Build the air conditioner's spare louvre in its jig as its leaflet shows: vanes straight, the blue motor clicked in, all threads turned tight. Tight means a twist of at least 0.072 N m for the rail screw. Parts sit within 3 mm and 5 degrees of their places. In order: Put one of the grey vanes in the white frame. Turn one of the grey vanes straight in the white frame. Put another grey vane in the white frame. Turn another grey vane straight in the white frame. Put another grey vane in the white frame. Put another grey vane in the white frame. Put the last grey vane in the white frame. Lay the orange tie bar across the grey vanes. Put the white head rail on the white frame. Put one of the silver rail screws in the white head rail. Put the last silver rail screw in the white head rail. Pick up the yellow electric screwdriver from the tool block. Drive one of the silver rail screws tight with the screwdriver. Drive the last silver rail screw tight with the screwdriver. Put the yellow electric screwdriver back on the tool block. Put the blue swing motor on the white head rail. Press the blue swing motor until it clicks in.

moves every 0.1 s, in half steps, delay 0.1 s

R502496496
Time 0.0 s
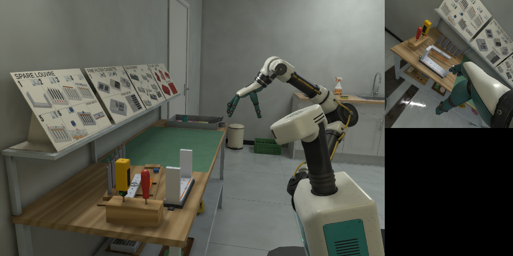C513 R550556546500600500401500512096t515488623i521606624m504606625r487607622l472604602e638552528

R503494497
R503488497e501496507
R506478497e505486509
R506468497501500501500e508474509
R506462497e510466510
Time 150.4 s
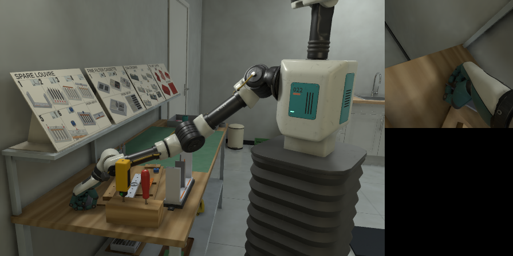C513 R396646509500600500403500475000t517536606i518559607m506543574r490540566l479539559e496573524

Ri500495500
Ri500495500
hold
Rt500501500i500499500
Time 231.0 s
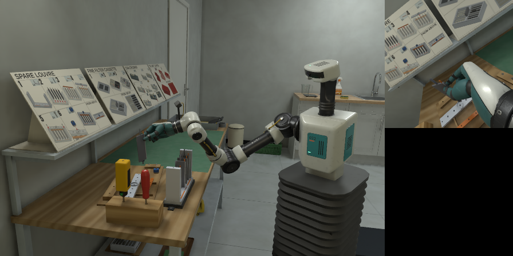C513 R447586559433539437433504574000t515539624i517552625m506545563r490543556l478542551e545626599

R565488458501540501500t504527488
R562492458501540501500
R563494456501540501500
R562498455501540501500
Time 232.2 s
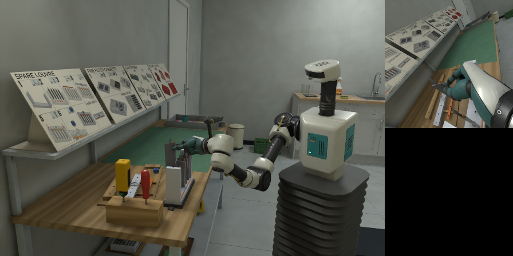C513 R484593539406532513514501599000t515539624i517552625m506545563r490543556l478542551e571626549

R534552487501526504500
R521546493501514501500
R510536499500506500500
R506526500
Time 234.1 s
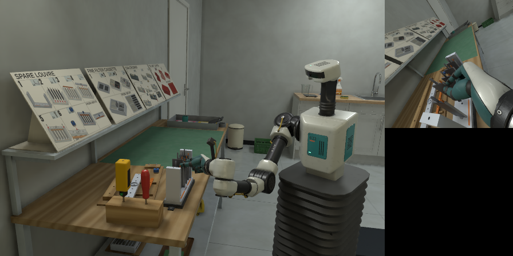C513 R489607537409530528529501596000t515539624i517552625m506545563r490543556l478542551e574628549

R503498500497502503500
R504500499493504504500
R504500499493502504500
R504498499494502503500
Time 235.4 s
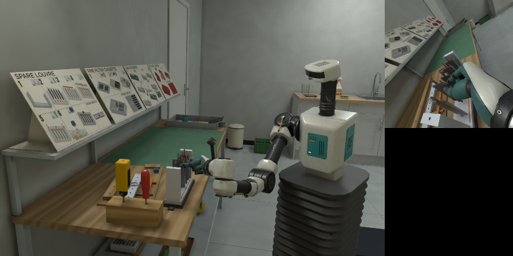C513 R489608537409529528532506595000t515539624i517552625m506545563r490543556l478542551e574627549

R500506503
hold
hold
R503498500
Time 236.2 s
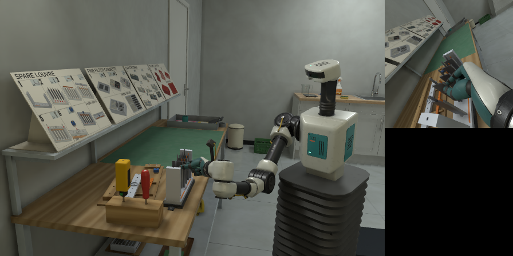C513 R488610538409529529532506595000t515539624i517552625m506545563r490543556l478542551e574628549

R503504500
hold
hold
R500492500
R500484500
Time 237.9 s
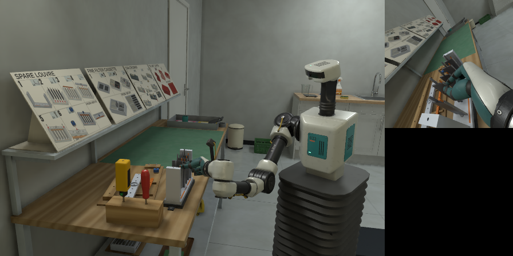C513 R488609538409529528532506595000t516539624i517552625m506545563r490543556l478542551e574628549

R503498500
hold
R503500500
R503502500
R503504500
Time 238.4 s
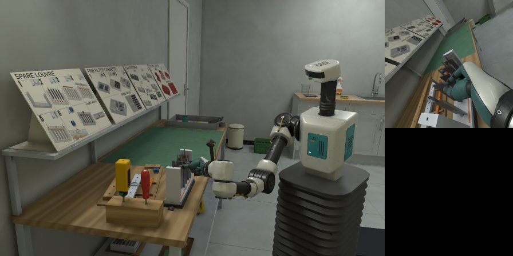C513 R488610538409529528532506595000t516539624i517552625m506545563r490543556l478542551e574628549

R503504500
hold
hold
R501492501
R501482501
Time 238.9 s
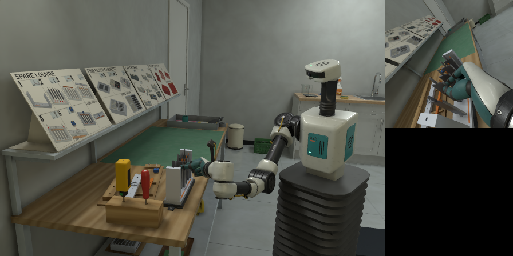C513 R489610538409529529532506595000t516539624i517552625m506545563r490543556l478542551e574628549

R501482501
hold
hold
hold
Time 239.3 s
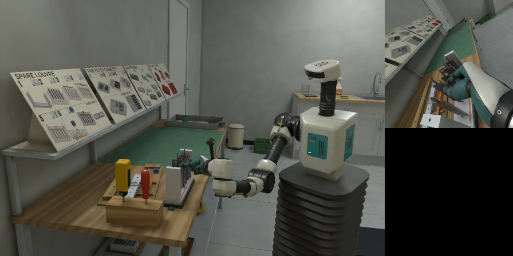C513 R488608538409530528532506595000t516539624i517552625m506545563r490543556l478542551e574628549

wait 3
R507500499
R509504497
R507504499
R506500500
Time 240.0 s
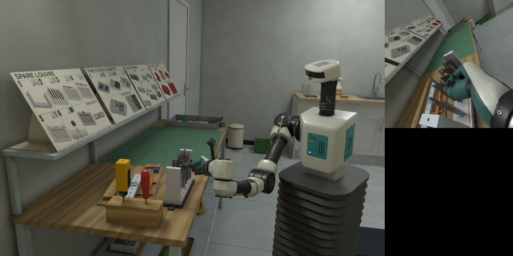C513 R489609537409530528531506595000t516539624i517552625m506545563r490543556l478542551e574628549

hold
R503498500
R503498500
R503500500
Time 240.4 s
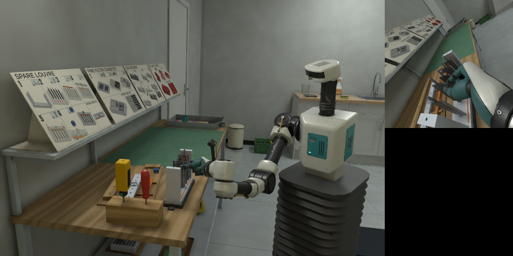C513 R489610538409530528531506595000t516539624i517552625m506545563r490543556l478542551e575628549

R503502500
R503504500
R503502500
hold
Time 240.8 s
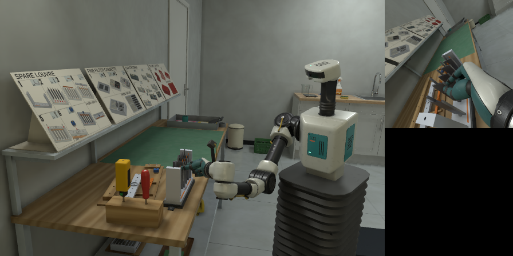C513 R489611538409529528532506595000t516539624i517552625m506545563r490543556l478542551e575629549

hold
R501506499503498500500
R501512499
R501510499503498500500
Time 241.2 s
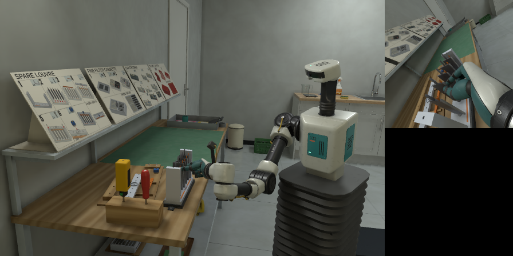C513 R489613537409529528531505595000t516539624i517552625m506545563r490543556l478542551e575630550

hold
R504498499
hold
hold
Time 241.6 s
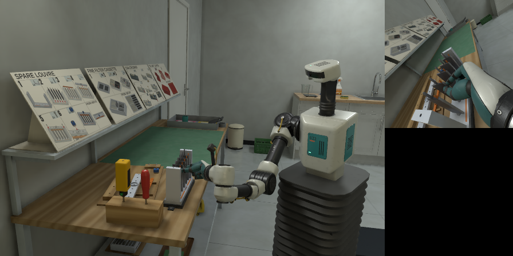C513 R489613537408529528530504595000t516539624i517552625m506545563r490543556l478542551e575630550

hold
Rt501507497i501493497
Rt498492500i499505501
Rt498491499
Rt499491499i499505501
Rt500497500i500505501
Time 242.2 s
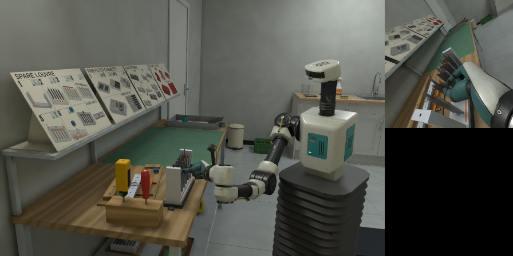C513 R489613537408529528530504595001t515534624i516555626m506545563r490543556l478542551e576630550

Rt500502501i502504501
Rt500505501i502503500
Ri503501500
hold
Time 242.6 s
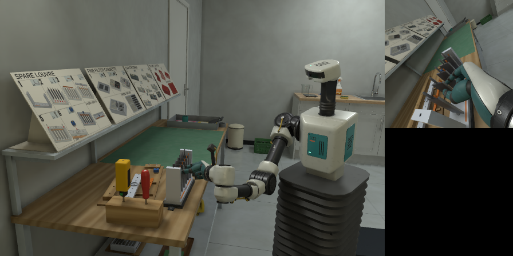C513 R489613537408529528530504595005t514533624i518560627m506545563r490543556l478542551e576630550

Ri503498499
hold
hold
hold
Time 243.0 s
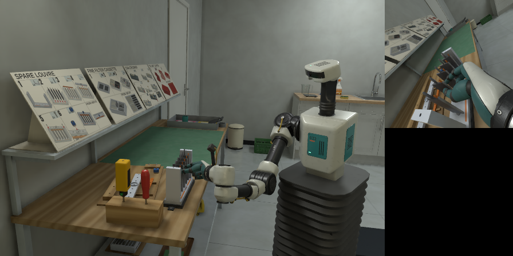C513 R489613537408529528530504595002t514534624i521558625m506545563r490543556l478542551e576630550

R513488499
R524480499
R534472498
R535470497
R524478496
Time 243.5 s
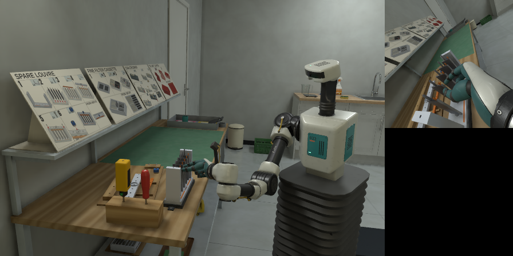C513 R494610537408529528530504595002t514534624i521558625m506545563r490543556l478542551e579630548

hold
R503496500
hold
hold
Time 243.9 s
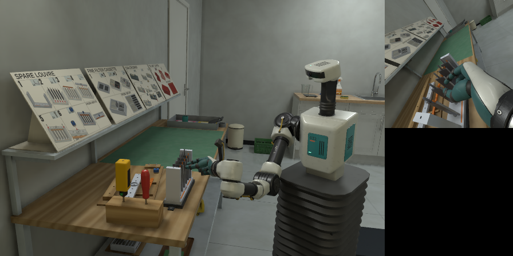C513 R495608536408529528530504595002t514534624i521558625m506545563r490543556l478542551e579630548

R504492502
R504484502e497486500
R503472500e499470501
R503460500e500454503
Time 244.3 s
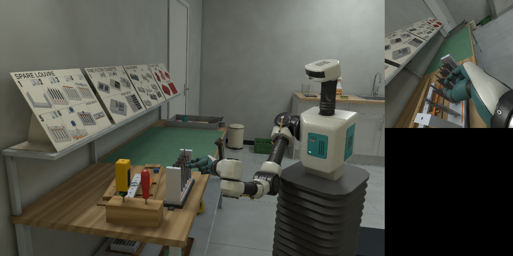C513 R495606536408529528530504595002t514534624i521558625m506545563r490543556l478542551e579630548

R504454502e501446504
R504446502e501440504
R503438500e499436501
R503446500e499440501
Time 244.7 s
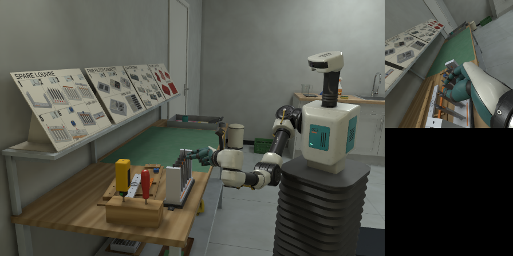C513 R496595537408529528530504595002t514534624i521558625m506545563r490543556l478542551e579616549

R503452500e500444503
R503456500e501446504
R503454500e500444503
R503452500e500444503
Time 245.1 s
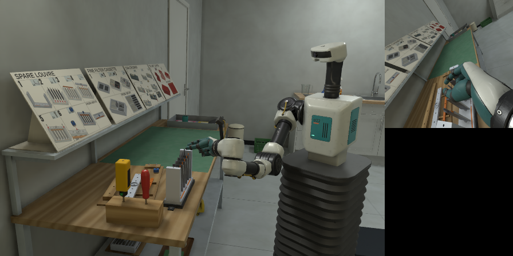C513 R495586537408529528530504595002t514534624i521558625m506545563r490543556l478542551e580605550

R504454499e501446504
R504454499e500446503
R503456500e501448504
R503454500e500448503
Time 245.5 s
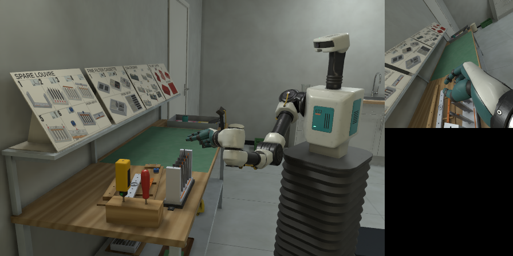C513 R496578536408529528530504595002t514534624i521558625m506545563r490543556l478542551e580597550

R503456500e500448503
R503456500e500448503
R503452500e500446503
R503450500e499446501
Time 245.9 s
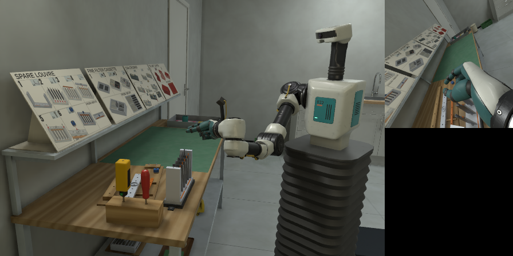C513 R495568536408529528530504595002t514534624i521558625m506545563r490543556l478542551e580584551

R503454500e500448503
R503456500e500450503
R503454500e499448501
R503454500e499450501
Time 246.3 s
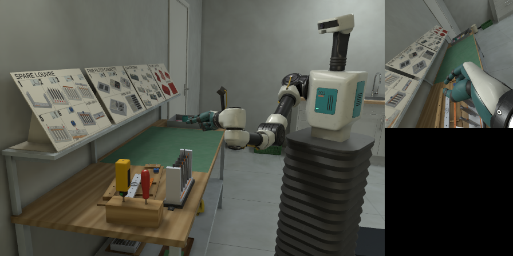C513 R495559536408529528530504595002t514534624i521558625m506545563r490543556l478542551e580574551

R503460500e500452503
R503468500e500458503
R504478499e501472501
hold
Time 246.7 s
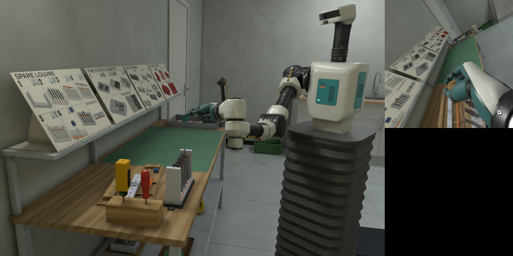C513 R495553536408529528530504595002t514534624i521558625m506545563r490543556l478542551e581565552

hold
R503496500
hold
hold
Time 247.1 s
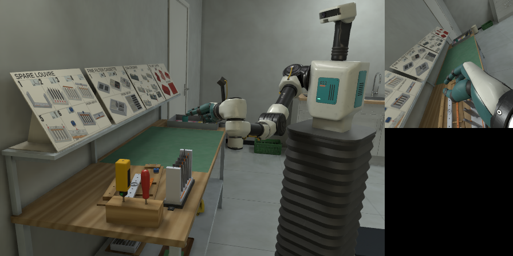C513 R495553536408529528530504595002t514534624i521558625m506545563r490543556l478542551e581566552

hold
Rt500498501i500503501m500500501
Rt500488502i501516503m500497513r500499501
Rt500472503i502529503m498509543r500498503l501499501
Rt501464500i502539499m499536558r500496504l500499501
Rt501466497i502530497m500561548r500498508l501497505
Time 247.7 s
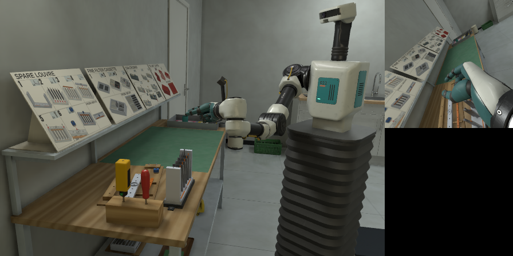C513 R495553536408529528530504595031t514516627i522580629m506544591r490542557l478541552e581566552

Rt501478496i501520496m501548522r500499507l500499505
Rl500499504
Rm501512499r500500502l500500502
Rr500500501l500500502
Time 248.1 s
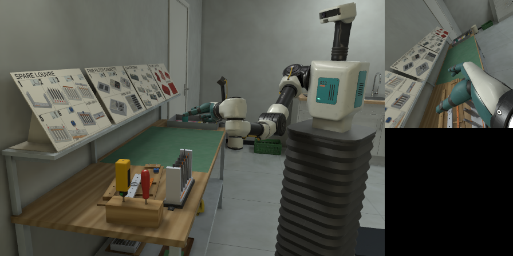C513 R495553536408529528530504595096t515489623i524604625m506598626r490540565l478540556e581566552

Rr500500501
Rl500500502
Rm500501500
Rl501500501
Rl501500501
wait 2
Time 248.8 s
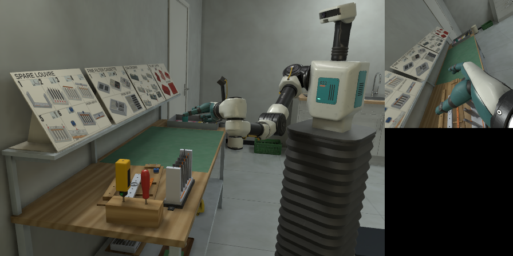C513 R495553536408529528530504595096t515488623i524606624m507606626r490540566l479539560e581566552

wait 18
R498508504507488493500t500506501i500495501m500497499
R494520506514476489500t500516501i500484501m500488499
R491528508519470485500t500516501i500484501m500488500
R491526508520470486500t500513500i500487500m500487500
R490526507520468486500t500513500i500488500m500487500
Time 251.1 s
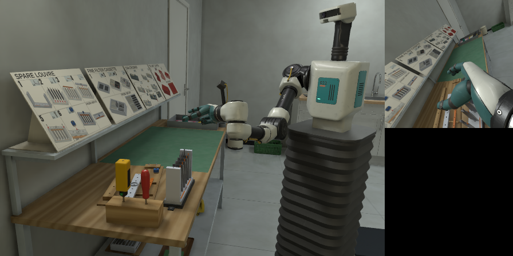C513 R494557537408534518518495598078t515501624i524592625m507596625r490540566l479539560e584572555

R491526505519468488500t500515500i500487500m500488500
R493524507519470488500t500515500i500488500m500488500
R494524506519470488500t500511500i500488500m500488500
R494524506519470488500t500509500i500489500m500488500
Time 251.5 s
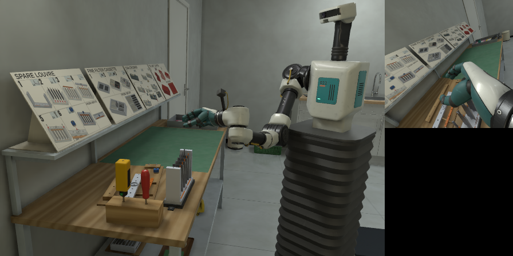C513 R491564538409542501492479598044t515519624i524576625m506580625r490540566l479539560e589582563

R493526507519468488500t500507500i500495500m500488500
R494526508519468488500t500502500i500496500m500495500
R496526507519468488500i500499500
R497526506519470488500t500503499i500496499m500499499r500500499l500500499
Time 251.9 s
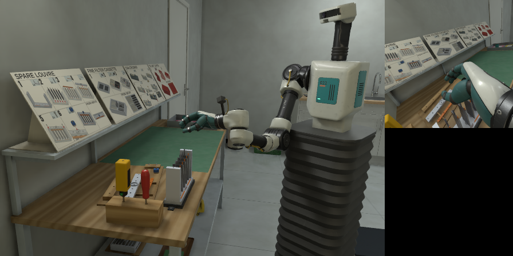C513 R489569538414550489471470591027t515526624i524568625m506568625r490540566l479539560e592587569

R497526506520470489500t500502500i500499500m500498500r499500500l500499500
R498526504520468489500t500503500i500498500m500498500r500500499l500500499
R498526504519468488500t500506499i499497500m500497500r500501498l500500498
R498526504519468488500t499500500i500501500m500499500r500500501l501500500
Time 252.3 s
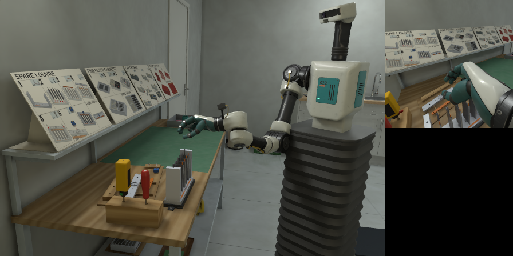C513 R488576539422559479450462577024t515528624i524566625m506567625r490540566l479539559e594592576

R498526504519470491500t500498500r500500501l500500501
R500526503519470491500
R500524503519472491500
R501516501513478493500
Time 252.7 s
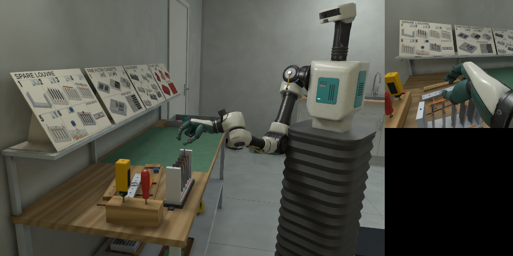C513 R488583540434570471429457557024t515527624i524567625m506566625r490540566l479539560e595595584

R501510501509486495500
hold
R503498500
hold
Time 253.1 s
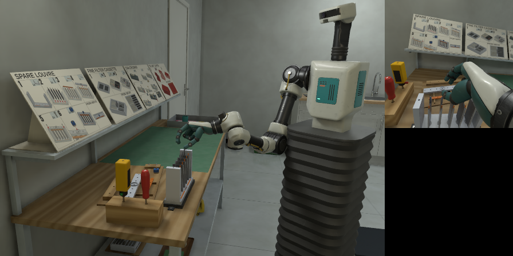C513 R488586540440573469423457548024t515527624i524567625m506566625r490540566l478539560e594596586

hold
B501501498
B505505494
B511510488
B517516481
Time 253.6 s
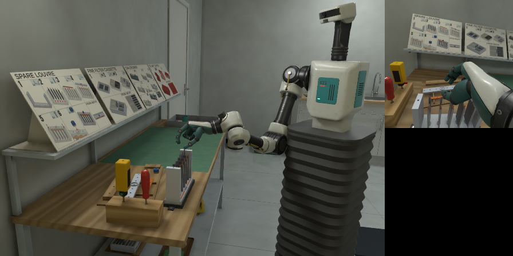C513 R488585541439573470424457549024t515527624i524567625m506566625r490540566l478539560e594596584

B522521474
B528526468
B533530463
B538534457
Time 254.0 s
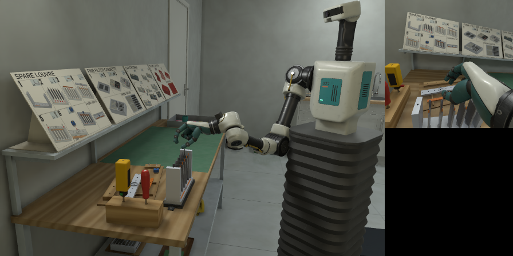C513 R485585540437573474428457554024t515527624i524567625m506566625r490540566l478539560e595596577

B542537452
B546540448
B549543445
B551545443
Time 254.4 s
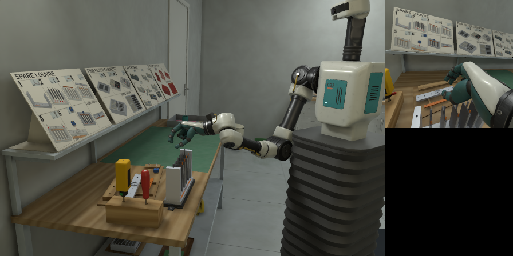C513 R478585540434573484437457565024t515527624i524567625m506566625r490540566l478539560e591596558

B554547440
B555547439
B554547440
B554547439
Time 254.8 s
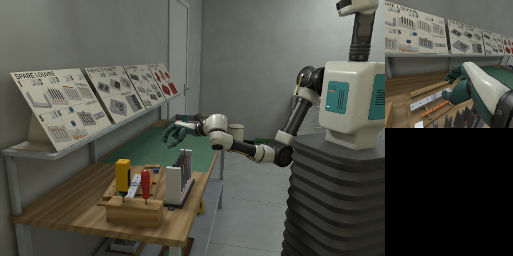C513 R471585541432573496449457575024t515527624i524567625m506566625r490540566l478539560e585596539

B553546441
B551544443
B549543445
B545539450
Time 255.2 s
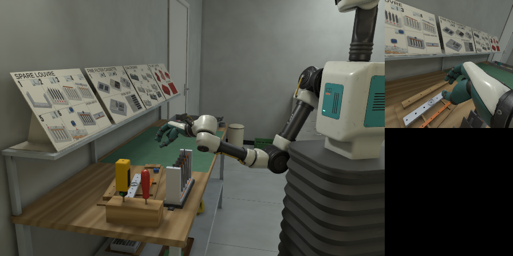C513 R464586544432573506461457581024t515527624i524567625m506566625r490540566l478539560e579596527

B542537453
B536533458
B532529463
B527525469
